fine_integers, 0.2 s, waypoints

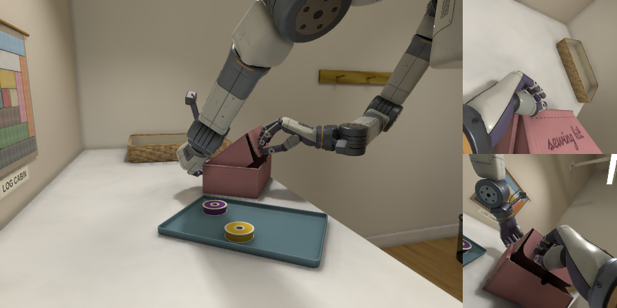R 499 43 127, 80 9 -59, 58 12 80, 0, tips 15 39 124, 21 53 124, 4 55 124, -12 53 121, -28 53 109. L 669 69 98, 5 -96 -27, -87 -18 47, 5, tips 15 -37 125, 21 -57 125, 4 -56 125, -12 -53 120, -29 -52 108. Base. Camera 277 780 265, 39 -90 -20, -92 -40 1
49931,4328,12748,15242,17968,8647,45,1537,3862,12432,2080,5278,12437,375,5536,12356,-1214,5319,12055,-2775,5279,10922,66872,6866,9822,16761,-9303,7719,483,1463,-3662,12482,2113,-5674,12530,440,-5615,12540,-1232,-5341,12042,-2915,-5247,10786,0,0,0

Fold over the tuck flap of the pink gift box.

48486,4071,14589,15997,18882,7670,2718,1537,2462,12432,2080,7278,12537,375,6836,12456,-1214,6519,12055,-2775,6879,10922,66730,6781,9930,16796,-9216,7675,412,1455,-3681,12477,2110,-5666,12468,441,-5607,12542,-1239,-5557,12116,-3015,-4947,10686,0,5,-1
